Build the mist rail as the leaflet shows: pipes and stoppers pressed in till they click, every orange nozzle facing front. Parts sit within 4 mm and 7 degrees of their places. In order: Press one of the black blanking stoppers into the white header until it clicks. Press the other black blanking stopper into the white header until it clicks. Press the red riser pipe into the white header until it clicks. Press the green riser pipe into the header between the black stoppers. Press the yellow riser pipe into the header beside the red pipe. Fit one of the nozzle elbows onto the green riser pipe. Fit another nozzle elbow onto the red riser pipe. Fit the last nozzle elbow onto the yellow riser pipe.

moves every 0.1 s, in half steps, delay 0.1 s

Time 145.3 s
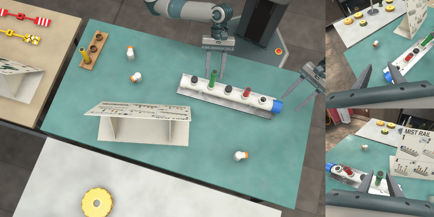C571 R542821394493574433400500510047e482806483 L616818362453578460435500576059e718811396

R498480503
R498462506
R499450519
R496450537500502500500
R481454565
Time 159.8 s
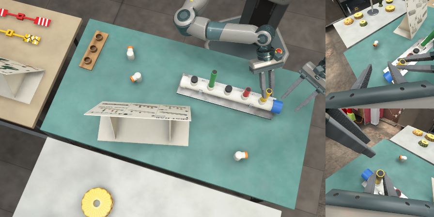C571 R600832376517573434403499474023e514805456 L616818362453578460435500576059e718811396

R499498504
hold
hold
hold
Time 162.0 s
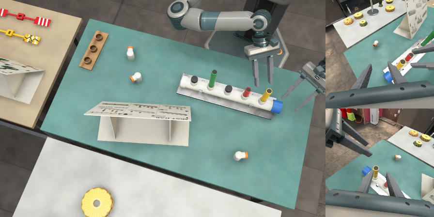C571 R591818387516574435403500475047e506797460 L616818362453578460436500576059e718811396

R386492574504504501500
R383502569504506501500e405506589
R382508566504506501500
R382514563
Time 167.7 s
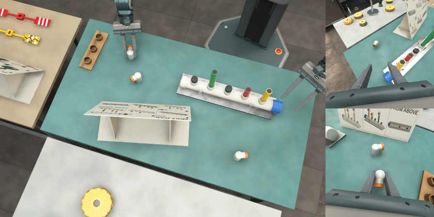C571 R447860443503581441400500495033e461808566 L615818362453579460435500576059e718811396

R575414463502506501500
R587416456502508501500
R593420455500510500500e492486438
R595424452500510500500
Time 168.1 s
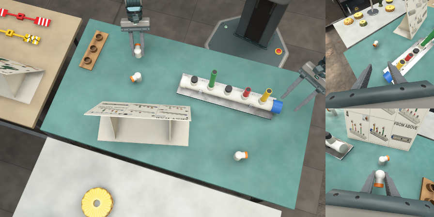C571 R459846436500581442400500499033e460806561 L615818362453578460435500576059e718811396

R597428453501512498500
R598430452501512498500
R598432452501512498500
R599432450500512500500
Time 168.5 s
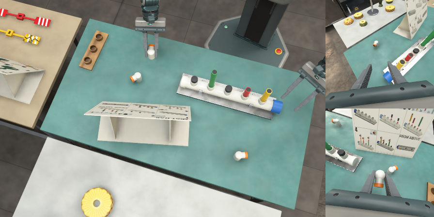C571 R476834428496582442400500507033e459803547 L615818362453579460435500576059e718811396

R601436451500512500500
R602436450500512500500
R602438450500512500500e522468379
R602440450500512500500
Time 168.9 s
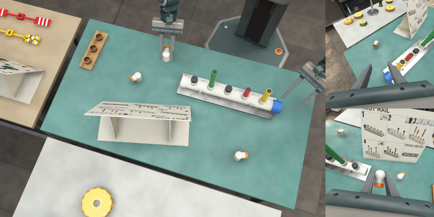C571 R493823419492582443401500514033e460801528 L615818362453579460435500576059e718811396

R602442450500512500500
R605442449498512499500
R605446449497512500500
R605450449497512500500
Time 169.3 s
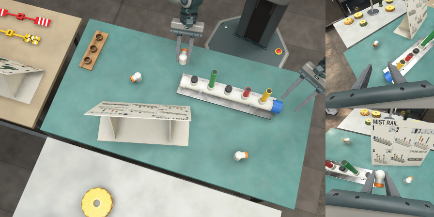C571 R511813409488582444402500522033e466794507 L616818362453578460435500576059e718811395

R606454448499510502500e565454387
R606458448500510500500e569430399
R600468453e566436414
R589482460498504499500e560456430
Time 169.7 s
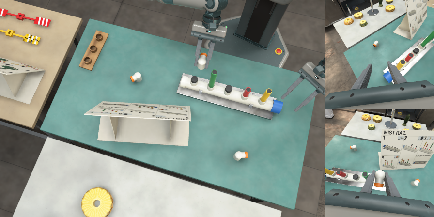C571 R530805400484582445404500528033e477785487 L616818362453578460435500576059e718810396

R565498470
R540510482
R516514494
hold
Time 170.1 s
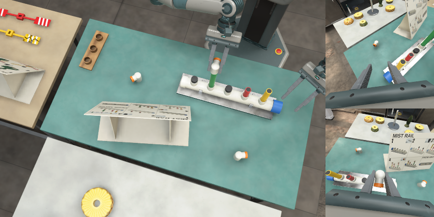C571 R541805394483581444404500529033e486779477 L616818362453578460435500576059e718811396

R500500503
hold
hold
hold
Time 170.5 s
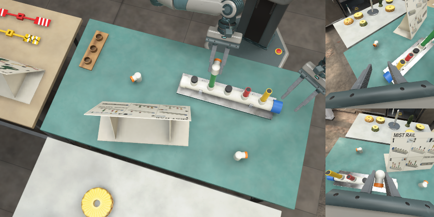C571 R541806394484581444404501529033e486780476 L616818362453578460435500576059e718811396

hold
R497498505
hold
hold
R499498504500502500500
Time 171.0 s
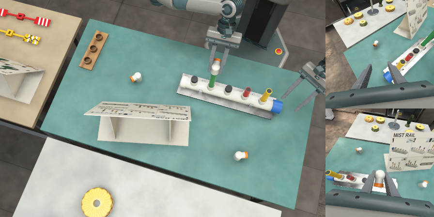C571 R541806394484581444404501529033e486780477 L616818362453578460435500576059e718811396

hold
hold
R499504504499500502500
R500510507496500502500
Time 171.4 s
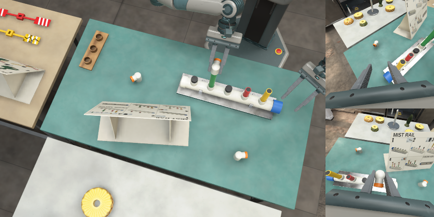C571 R541806394483581444405500530033e486780476 L616818362453578460435500576059e718811396

R500516507
R500516507
R499516504
R500516503
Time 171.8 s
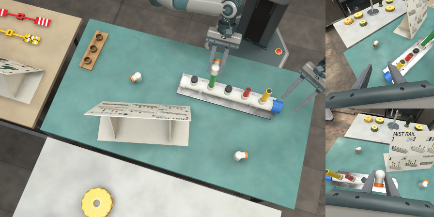C571 R541809395482580443405500530033e486782477 L616818362453578460435500576059e718811396

R500518503
R499520502
R499518504
R499516504
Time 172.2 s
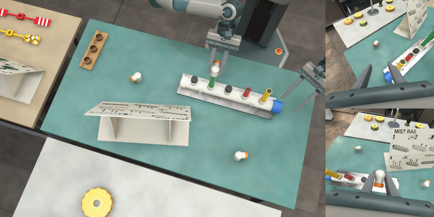C571 R541812395482580443405500530033e485784477 L616818362453578460435500576059e718811396

R499512504
R499508502
hold
hold
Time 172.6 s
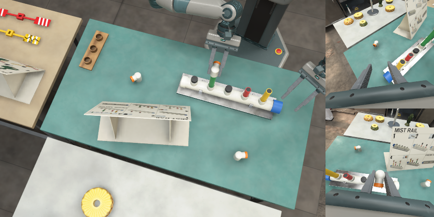C571 R541814395482580443405500530033e485785477 L616818362453578460435500576059e718811396

hold
R499504502502500501523
R499500502
R499494502500500500500
hold
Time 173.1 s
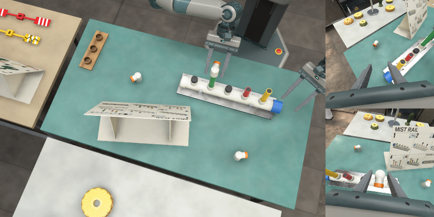C571 R541815395482580443405499530056e485786477 L616818362453579460435500576059e718811396

hold
hold
hold
hold
hold
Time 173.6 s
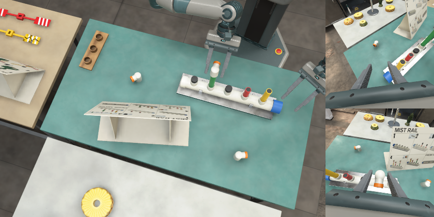C571 R541814395482580443405500530056e485785477 L616818362453578460435500576059e718811396

R499476504
R499452504
R491420506502494504500
R477406508507488507500
R448418515514474515500
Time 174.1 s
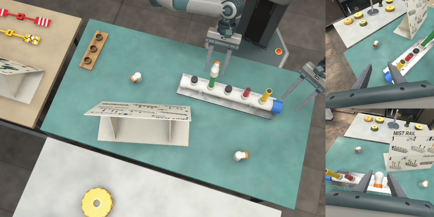C571 R540807395482580443404499529056e486781477 L616818362453578460435500576059e718811396

R421448522519462521500
R400488527526446526500
R393516527530436531503
R395538526533428533500
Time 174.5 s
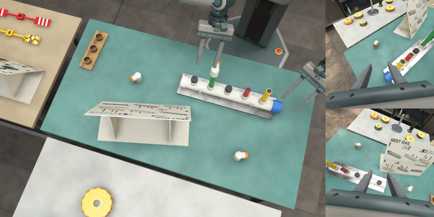C571 R529797398484584449401486508056e481773484 L616818362453578460435500576059e718811396

R400550527533424533500
R404556528532422530500
R404560528532422528500
R405562526530420524500
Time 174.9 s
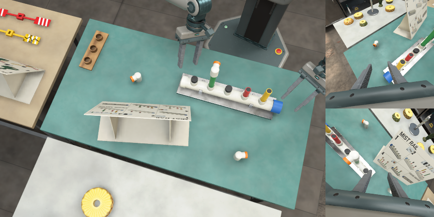C571 R511805402488591460413471461059e474775493 L616818362453578460435500576059e718811396

R407566527529420521500
R410568527529418518500
R411570525529418518500
R414572525527416514500
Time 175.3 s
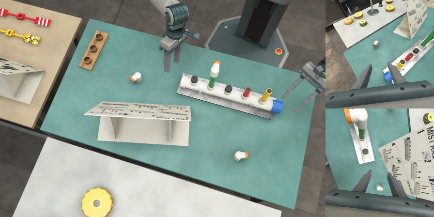C571 R495816406492596472446472421059e470780499 L616818362453578460435500576059e719811396

R414572525526416511503
R414570528526414509500
R415572526525414506500
R414576525522416503500
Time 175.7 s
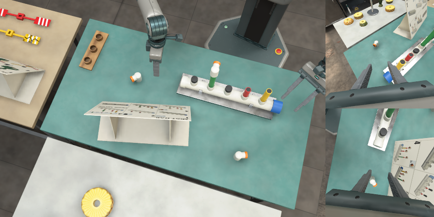C571 R480829410496599485494485401062e469784501 L616818362453578460435500576059e718811396

R411578525519422501500
R415576523514438500500
R423570522510456500500
R440554516507476500500
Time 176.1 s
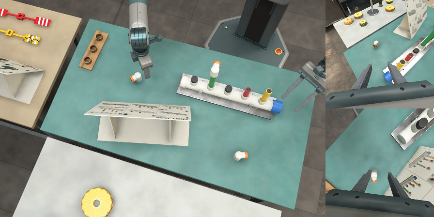C571 R464843414500600497540497408062e469788500 L616818362453578460435500576059e718811396

R457540512504488501500
R475520507
R490508503499498502500
hold
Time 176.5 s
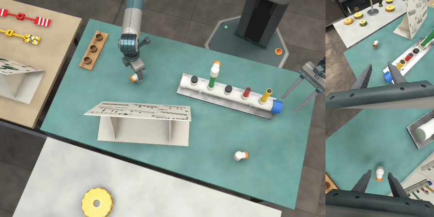C571 R456852416501600501550500413062e470792499 L615818362453578460435500576059e718811396

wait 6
R502498501
hold
hold
R502514501
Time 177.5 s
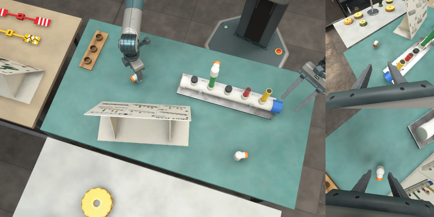C571 R455852416500600500550500413062e470792500 L616818362453578460435500576059e718811396

R503534500500500500495
R503556500
R503566500
R502560501
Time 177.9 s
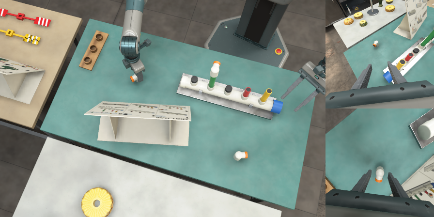C571 R456857415500600500550500413062e470794499 L616818362453578460435500576059e718811396

R503546502 L500498503
R502524501
hold
R500500503
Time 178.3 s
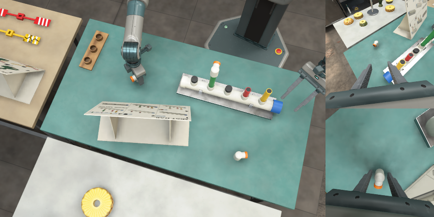C571 R456866415500600500550500413057e470799499 L615818362453578460435500576059e718811396

R500498503500500500460
R500498503500500500460
R500498503500500500460
R500498503500500500490
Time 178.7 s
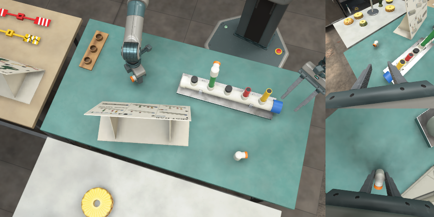C571 R456866415500600500550500413033e470799499 L616818362453578460435500576059e719811396

R500498503500500500490
R500498503500500500490
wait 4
R501482496
R500466486499502502500
R508442461499506502500
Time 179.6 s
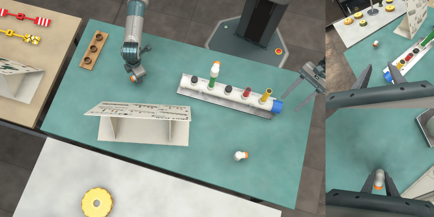C571 R456865415500600500550500413033e470799499 L615818362453578460435500576059e719811396

R518428439500514500500
R539416425500524500500
R558416421500538500500
R579420426499552502500
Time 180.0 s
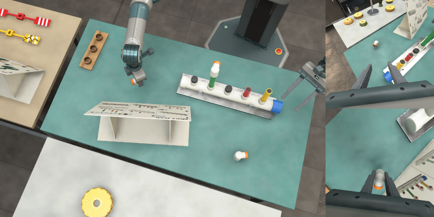C571 R460853404500600500541500409033e476792489 L615818362453578460435500576059e719811396

R590424432499562502500
R602430440499568502500
R607434443500572500500
R614440451500574500500
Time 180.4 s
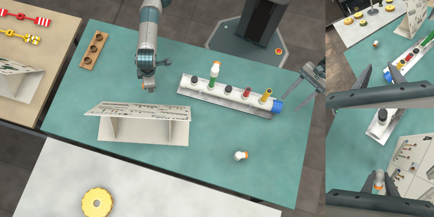C571 R475840392499600500505500400033e485785477 L616818362453578460435500576059e718811396

R617444453498574499500
R621448458498574499500
R621450461498574499500
R625456466500574500500
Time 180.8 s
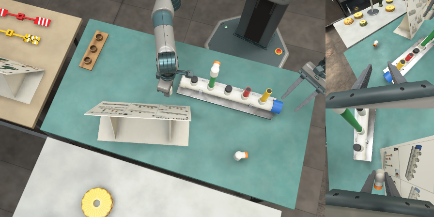C571 R496831383500600500461500408033e495780468 L616818362453578460435500576059e718811396

R625458469500574500500
R627460473500574500500
R629464477498576499500
R632468480498576499500
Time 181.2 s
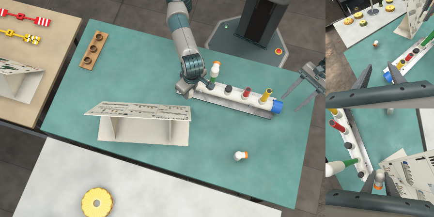C571 R518823377499600500425500434033e506776460 L616818362453578460435500576059e718811396

R632472483498574499500
R634474487500574497500e574474464
R635480493501574498500e576474468
R636486501500574500500
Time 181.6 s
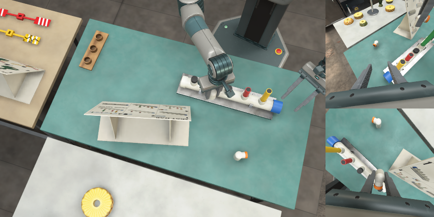C571 R541819374500600500404500473033e517772454 L616818362453578460435500576059e718811396

R636494508500570500500
R633508520498564499500
R627518531500554497500e539504483
R607532546500540497500e516504492
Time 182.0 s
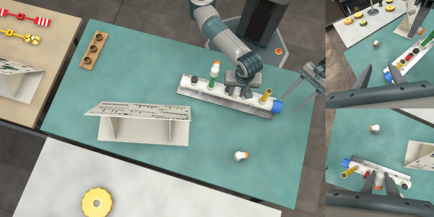C571 R565819375500600500401500514033e528770450 L616818362453578460435500576059e718811396

R584540555501526498500e501508498
R552542554501514498500
R528534544
R510520527
